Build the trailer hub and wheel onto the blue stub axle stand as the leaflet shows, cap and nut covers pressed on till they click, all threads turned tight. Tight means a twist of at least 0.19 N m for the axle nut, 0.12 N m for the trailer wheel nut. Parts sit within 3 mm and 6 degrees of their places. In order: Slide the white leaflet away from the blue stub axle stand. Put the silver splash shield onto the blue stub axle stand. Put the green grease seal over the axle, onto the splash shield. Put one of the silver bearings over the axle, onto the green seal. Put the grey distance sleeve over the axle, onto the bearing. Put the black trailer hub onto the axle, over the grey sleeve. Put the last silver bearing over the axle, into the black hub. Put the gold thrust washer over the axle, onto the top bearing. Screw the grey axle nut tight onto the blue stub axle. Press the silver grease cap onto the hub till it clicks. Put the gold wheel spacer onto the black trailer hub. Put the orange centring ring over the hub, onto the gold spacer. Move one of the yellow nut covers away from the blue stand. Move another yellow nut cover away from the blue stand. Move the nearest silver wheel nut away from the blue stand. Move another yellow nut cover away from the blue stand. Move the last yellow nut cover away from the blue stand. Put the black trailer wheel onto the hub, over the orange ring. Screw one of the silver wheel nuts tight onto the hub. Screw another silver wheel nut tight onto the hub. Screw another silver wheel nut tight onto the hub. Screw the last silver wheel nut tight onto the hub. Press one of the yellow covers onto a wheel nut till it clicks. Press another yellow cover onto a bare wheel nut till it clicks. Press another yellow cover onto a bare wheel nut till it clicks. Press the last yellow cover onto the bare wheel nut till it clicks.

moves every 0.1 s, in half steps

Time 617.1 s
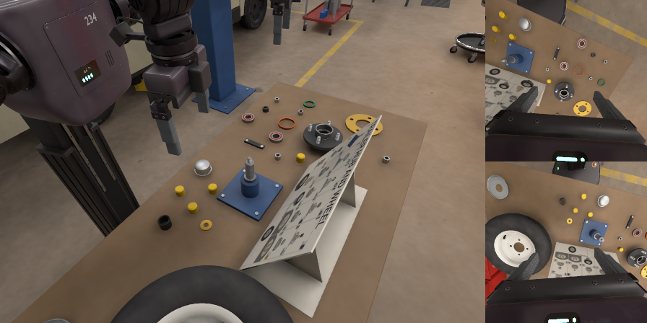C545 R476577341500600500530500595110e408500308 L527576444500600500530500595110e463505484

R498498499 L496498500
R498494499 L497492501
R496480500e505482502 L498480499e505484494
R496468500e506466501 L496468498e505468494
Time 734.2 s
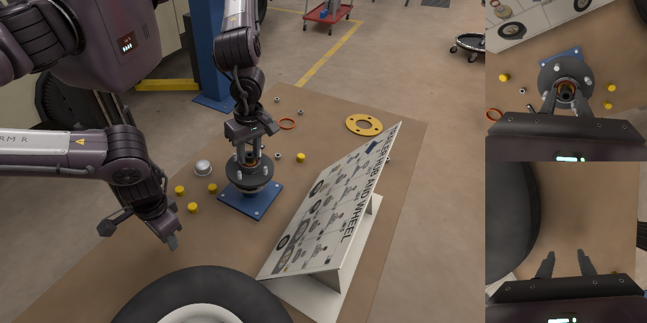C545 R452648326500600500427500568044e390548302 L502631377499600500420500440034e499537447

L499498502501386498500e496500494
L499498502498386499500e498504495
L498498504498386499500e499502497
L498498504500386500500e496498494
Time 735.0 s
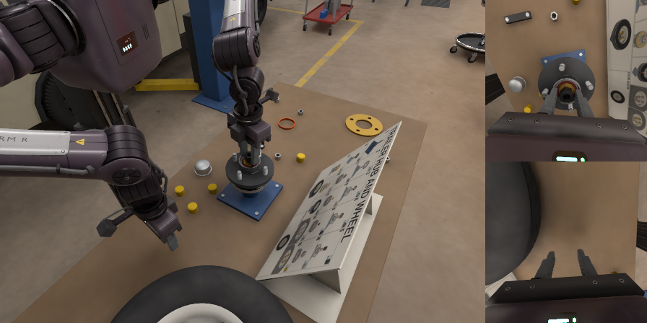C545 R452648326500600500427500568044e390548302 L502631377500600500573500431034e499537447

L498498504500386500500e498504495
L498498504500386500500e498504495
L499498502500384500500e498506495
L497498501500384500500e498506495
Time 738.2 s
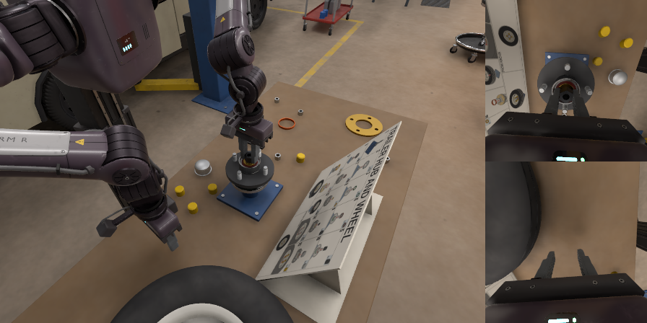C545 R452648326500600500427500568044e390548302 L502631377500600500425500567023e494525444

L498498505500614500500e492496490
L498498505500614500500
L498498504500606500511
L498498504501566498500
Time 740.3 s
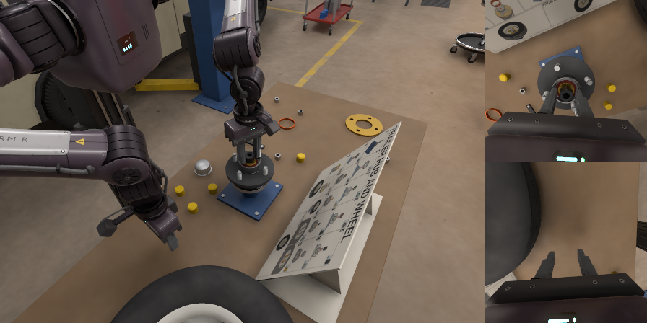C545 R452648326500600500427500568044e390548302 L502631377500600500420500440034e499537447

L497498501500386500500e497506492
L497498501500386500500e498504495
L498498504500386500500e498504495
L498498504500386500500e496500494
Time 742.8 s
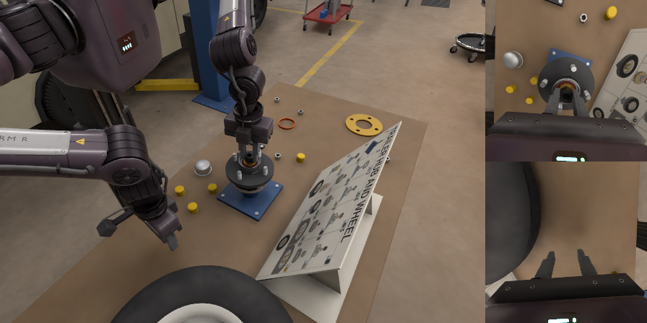C545 R452648326500600500427500568044e390547302 L502631377500600500588500453023e496529445

L497500503500616500500
L497500503500616500500e491490491
L497500503500614500500e499502497
L497500503500614500500e499504497
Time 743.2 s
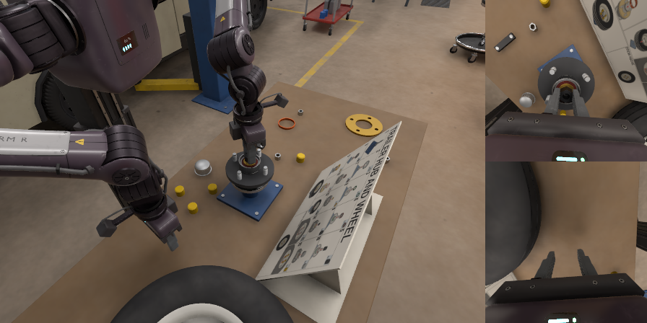C545 R452648326500600500427500568044e390548302 L502631377500600500521500402023e494525444

L496500505500616500500e498504495
L496500505500616500500e500506496
L496500505500614500500e500506496
L496500505500614500500e498504495
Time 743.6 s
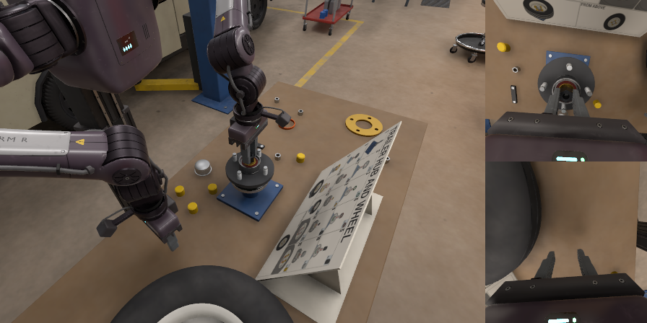C545 R452648326500600500427500568044e390548302 L502631377500600500438500421023e494525444

L496500505500614500500e498504495
L496500505502616501500e498506495
L496500505502616501500e498506495
L496500505500614500500e498504495
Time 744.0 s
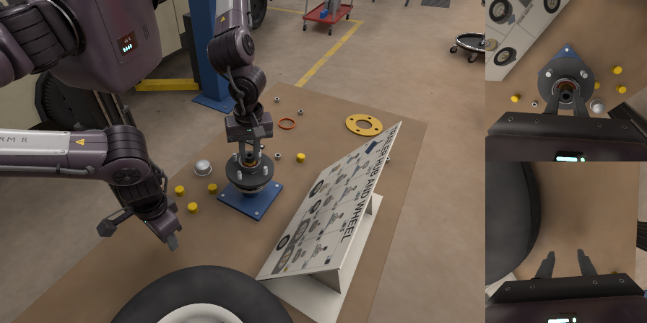C545 R452648326500600500427500568044e389548302 L502631377500600500400500497023e494525444

L498500505500614500500e498502495
L498500505500614500500e497504492
L498500505500614500500e497504492
L498500505500614500500e498504495
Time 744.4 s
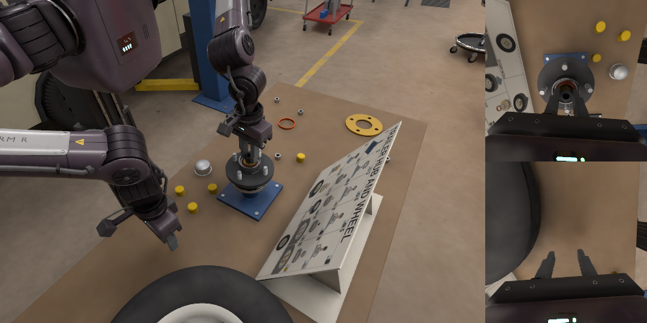C545 R452648326500600500427500568044e390548302 L502631377500600500433500574023e493525444

L498500505500616500500
L498500505500608500511
L498500504501566498500
hold
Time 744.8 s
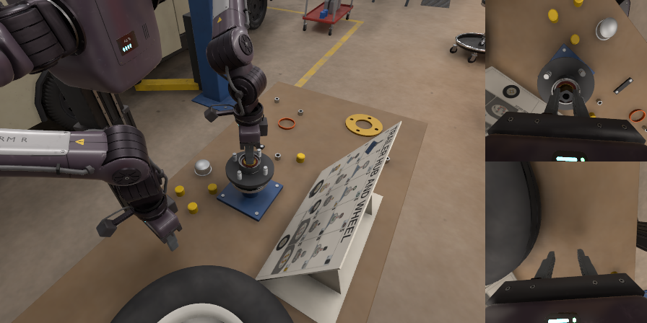C545 R452648326500600500427500568044e390548302 L502631377500600500499500600023e491521442

L498500504500502500500
hold
hold
L499496502500492500500
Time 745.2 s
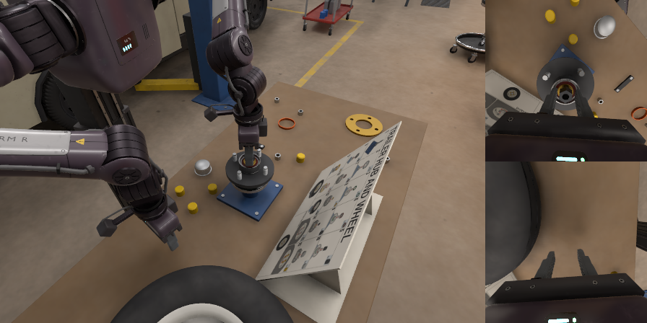C545 R452648326500600500427500568044e390548302 L502632377500600500500500600034e490521442

L498496504500452500500
L498498504500408500500
L499500502500388500500
L501500503500384500500
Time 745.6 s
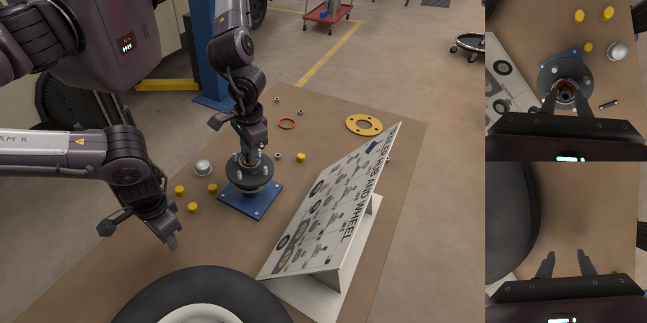C545 R452648326500600500427500568044e390548302 L502631377499600500445499584034e494526444

L498498504500386500500
L497498503501386498500
L497498503501386498500
L498498504498386499500
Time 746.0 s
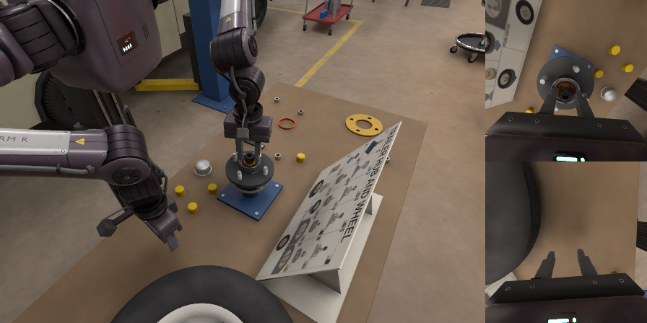C545 R452648326500600500427500568044e390548302 L502631377500600500401500512034e497533446

L500498504498386499500
L498500504500386500500e502518496
L499500502500386500500e495500491
L497498501500384500500e495498491
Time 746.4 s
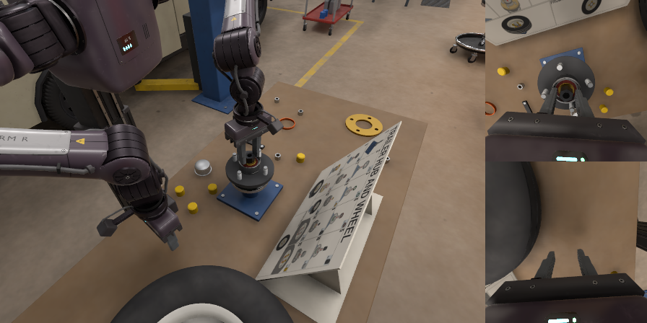C545 R452648326500600500427500568044e390548302 L502631377500600500427500432034e499537447

L497498503500384500500e498504495
L498498504500386500500e498504495
L500498504500386500500e496500494
L500498504500384500500e496500494
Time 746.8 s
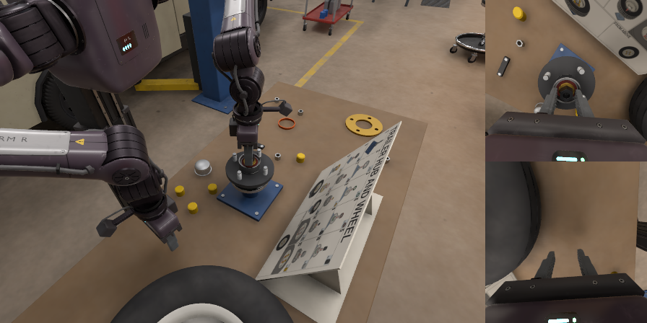C545 R452648326500600500427500568044e390548302 L502631377500600500505500400034e499537447

L498498504500384500500e496498494
L499498502500386500500e496498494
L497498501501386498500e498506495
L497498503500386500500e498504495
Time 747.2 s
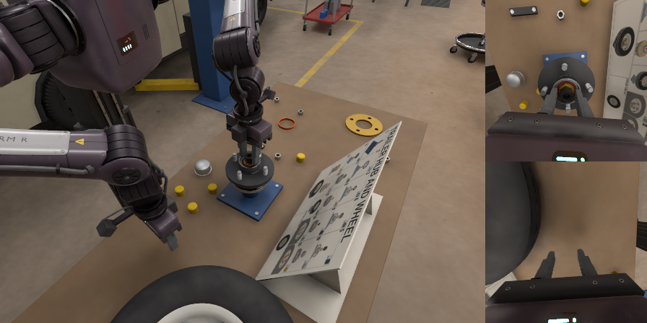C545 R452648326500600500427500568044e390548302 L502631377500600500580500440034e499537447

L498498504500386500500e496498494
L500498504500384500500e498504495
L499498502500384500500e498506495
L498498504500394500478e498506495
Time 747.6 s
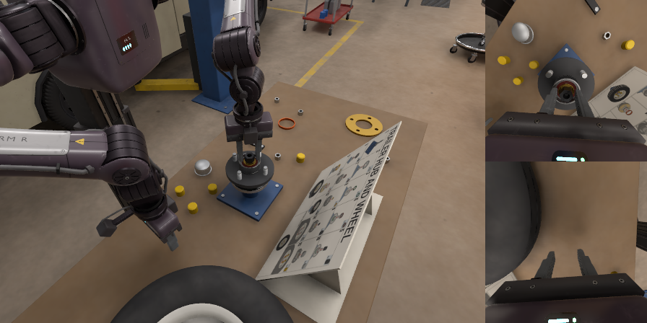C545 R452648326500600500427500568044e390548302 L502631377500600500597500523034e499537447

L498498504500434500500
hold
L498500504e496498494
L497500503500500500500e494492493
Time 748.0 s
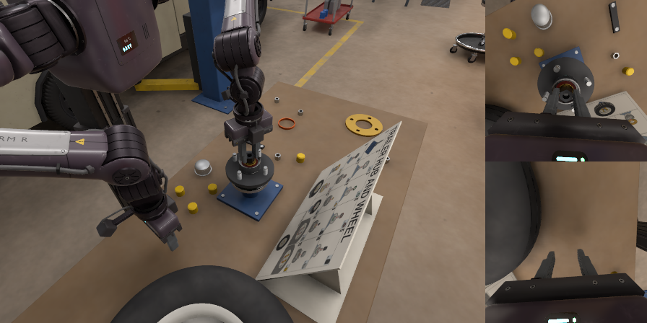C545 R452648326500600500427500568044e390548302 L502631377500600500587500550024e499537447

Le496498494
hold
hold
hold
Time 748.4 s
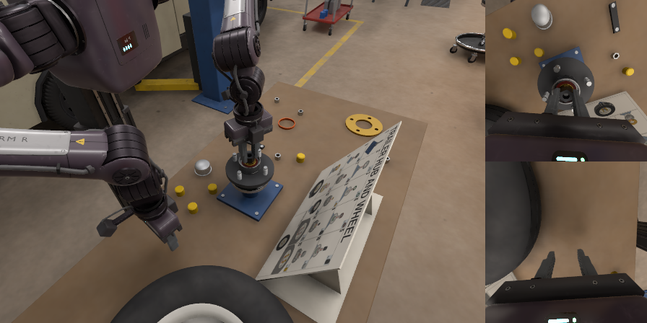C545 R452648326500600500427500568044e390548302 L502631377500600500587500550023e499537447

L498500504500548500500
L498500504500598500500
L497500503500614500500
L497500503500614500500e483466488
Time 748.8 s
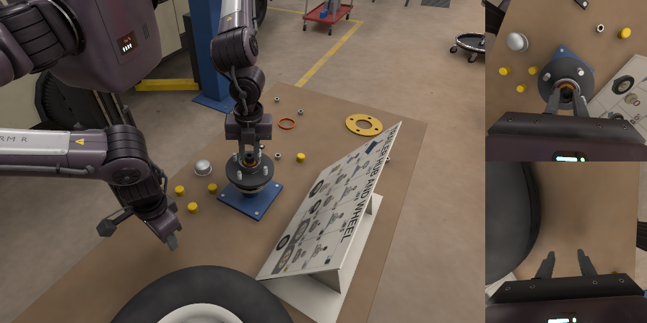C545 R452648326500600500427500568044e390548302 L502631377500600500599500484023e497533446

L497500503500616500500
L497500503500616500500
L497500503500614500500
L497500503500614500500e489486491
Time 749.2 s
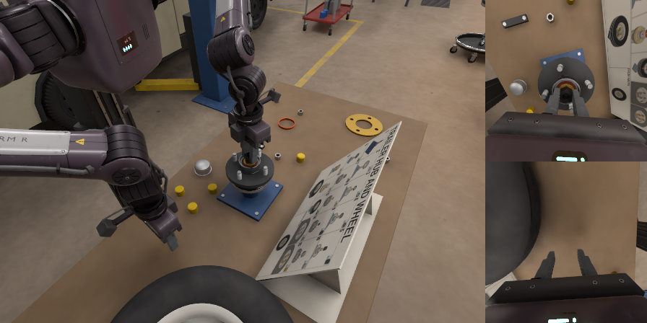C545 R452648326500600500427500568044e390548302 L502631377500600500551500414023e494526444

L497500503500616500500e497498497
L497500503500614500500e499502497
L496500505500614500500e501506498
L496500505500616500500e501506498
